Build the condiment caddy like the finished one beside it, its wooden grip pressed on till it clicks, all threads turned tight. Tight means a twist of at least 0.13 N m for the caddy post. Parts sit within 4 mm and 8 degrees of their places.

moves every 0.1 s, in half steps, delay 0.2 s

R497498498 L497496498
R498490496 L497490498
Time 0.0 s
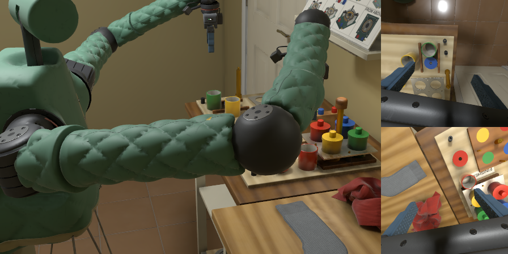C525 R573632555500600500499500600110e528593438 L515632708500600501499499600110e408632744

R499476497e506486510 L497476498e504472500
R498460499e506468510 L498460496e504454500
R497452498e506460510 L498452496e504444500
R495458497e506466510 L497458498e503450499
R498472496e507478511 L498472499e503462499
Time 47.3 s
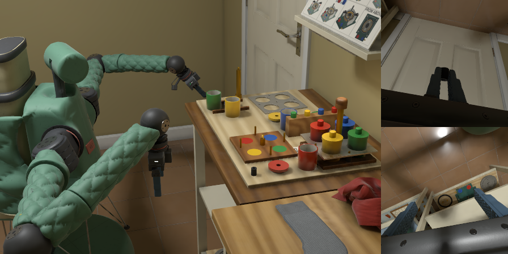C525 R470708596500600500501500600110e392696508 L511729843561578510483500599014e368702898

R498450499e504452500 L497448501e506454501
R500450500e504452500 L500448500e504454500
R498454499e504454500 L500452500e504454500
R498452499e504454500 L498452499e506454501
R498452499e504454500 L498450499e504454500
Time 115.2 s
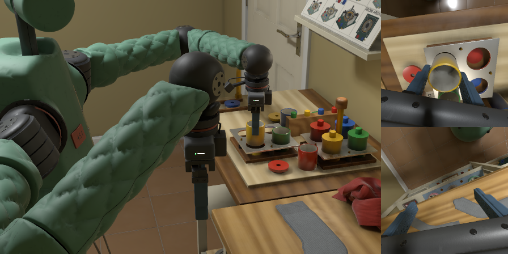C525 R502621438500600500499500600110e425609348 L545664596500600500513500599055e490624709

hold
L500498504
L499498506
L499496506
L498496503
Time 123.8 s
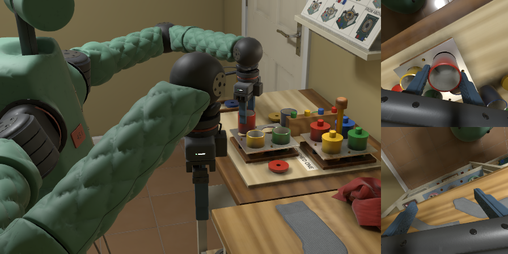C525 R502621438500600500499500600110e426609348 L541665616500600500546500589055e472624721

hold
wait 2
L499510502
L501522503
L499526502
L499524502
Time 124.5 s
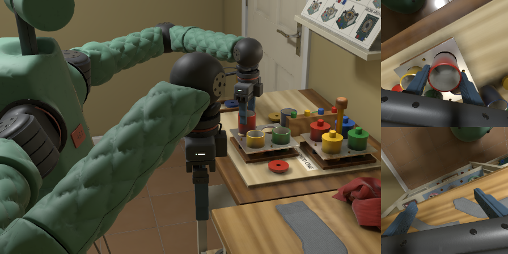C525 R502621438500600500499500600110e426609348 L541666616500600500546500589055e472625721

L497522501
L497518501500500500513
L499510502
L499502502
hold
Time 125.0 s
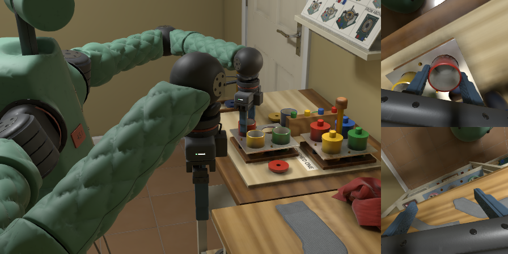C525 R502621438500600500499500600110e426609348 L541673616500600500546500589055e472627721

hold
hold
L501462503499502497500
L507432509498506496500
L529426522495516490500e490474508
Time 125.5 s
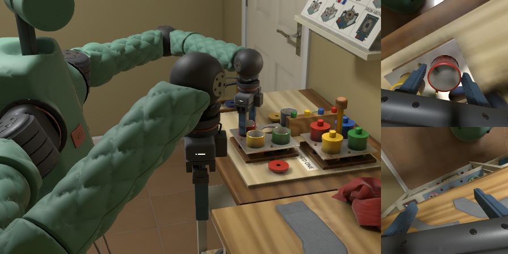C525 R502621438500600500499500600110e426609348 L541671616500600500547500588068e471626721

L553444539489526484508
L575462554486530480500
L584480562485530479500
L586490566484530481500
L587496564484530484500
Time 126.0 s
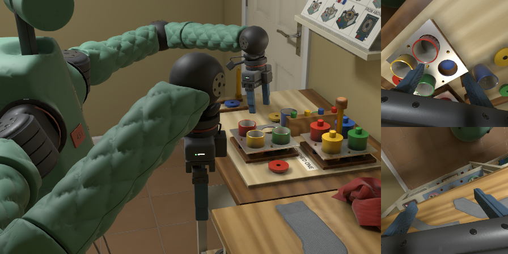C525 R502621438500600500499500600110e425609348 L554658625511599491563500578076e467622724

L586502563484530484500
L578510556483528483500e493508503
L558522544485522486500e497512501
L534530525489516491500e501520498
L515522509e504516498
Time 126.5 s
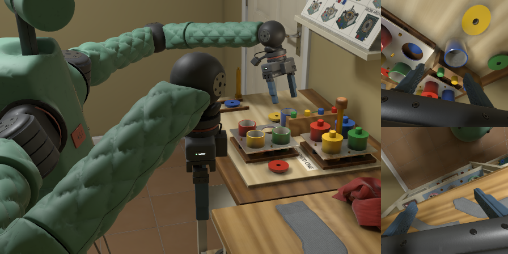C525 R502621438500600500499500600110e426610348 L577660642520593470582500557076e461625727

L503506502499502497500e507504497
hold
hold
hold
L497498501
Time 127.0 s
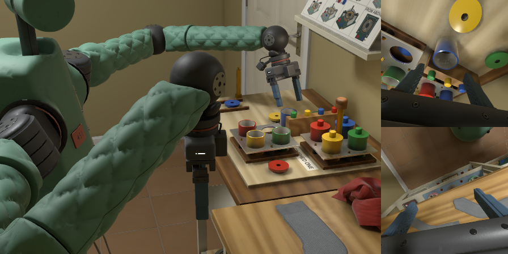C525 R502621438500600500499500600110e426610348 L579663643521592467584500554076e460627727

L497510501
L496530500
L496540500
L496540502
L499526502
hold
